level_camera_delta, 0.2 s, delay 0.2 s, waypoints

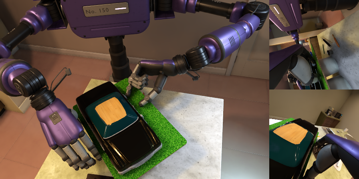R -289 828 452, 14 98 10, 53 1 -85, 168, tips 27 -18 216, 37 183 218, 7 183 219, -22 184 213, -49 181 180. L -69 805 656, -63 47 -62, 71 1 -71, 38, tips 26 -37 217, 27 -127 219, 11 -76 130, -17 -71 116, -38 -69 104. Camera 971, -7 75 66, 100 9 0

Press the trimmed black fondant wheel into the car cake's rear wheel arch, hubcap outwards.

R500500500500500500500t500500501i500500500m500500500r500500500l500500500 L490500493500501500499t500500500i500501500m500500500r500500499l501500499
